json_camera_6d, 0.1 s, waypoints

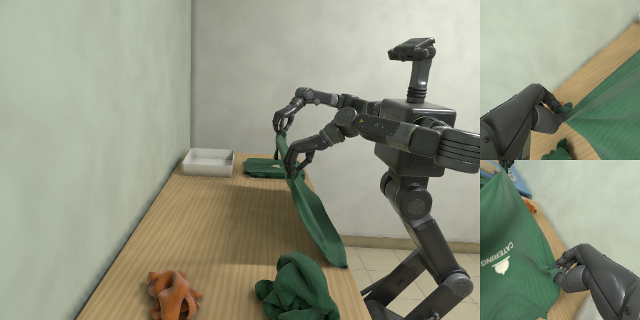R 199 -129 1683, -21 97 16, -77 -6 -64, 0, tips 18 46 122, 24 60 125, 4 61 126, -13 54 122, -28 56 109. L 175 36 1138, -25 92 31, 96 27 -5, 0, tips 17 -46 121, 16 -59 125, 4 -58 125, -12 -52 122, -28 -54 110. Base. Camera 678, 5 -96 -29
{"right": {"position": [0.199, -0.129, 1.683], "rotation": [0.605, 0.254, -0.754, -0.769, -0.058, -0.637], "gripper": 0.000, "thumb": [0.018, 0.046, 0.122], "index": [0.024, 0.060, 0.125], "middle": [0.004, 0.061, 0.126], "ring": [-0.013, 0.054, 0.122], "little": [-0.028, 0.056, 0.109]}, "left": {"position": [0.175, 0.036, 1.138], "rotation": [0.130, -0.283, 0.950, 0.961, 0.273, -0.050], "gripper": 0.000, "thumb": [0.017, -0.046, 0.121], "index": [0.016, -0.059, 0.125], "middle": [0.004, -0.058, 0.125], "ring": [-0.012, -0.052, 0.122], "little": [-0.028, -0.054, 0.110]}, "base": [0.000, 0.000, 0.000]}

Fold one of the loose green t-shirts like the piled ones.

{"right": {"position": [0.202, -0.130, 1.684], "rotation": [0.613, 0.261, -0.746, -0.761, -0.061, -0.646], "gripper": 0.000, "thumb": [0.020, 0.073, 0.105], "index": [0.020, 0.039, 0.116], "middle": [0.004, 0.049, 0.120], "ring": [-0.013, 0.054, 0.122], "little": [-0.028, 0.056, 0.109]}, "left": {"position": [0.178, 0.036, 1.137], "rotation": [0.129, -0.283, 0.950, 0.957, 0.286, -0.045], "gripper": 0.000, "thumb": [0.020, -0.072, 0.105], "index": [0.019, -0.037, 0.116], "middle": [0.005, -0.047, 0.120], "ring": [-0.012, -0.052, 0.122], "little": [-0.028, -0.054, 0.110]}, "base": [0.030, 0.001, 0.000]}
